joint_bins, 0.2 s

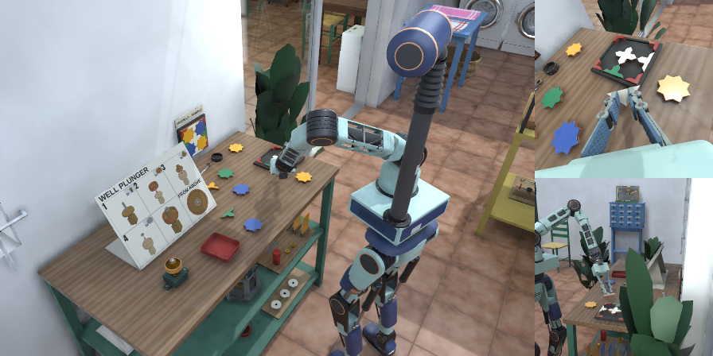R joints -78 60 -46 120 117 -9 146, 518 148 71, 62 -37 -69, -52 -86 0, 21. Torso joints 442. Base. Camera -627 1073 1153, 64 -48 -61, -60 -80 0

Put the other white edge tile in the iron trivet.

106 176 76 137 147 203 114 0 128 128 128 128
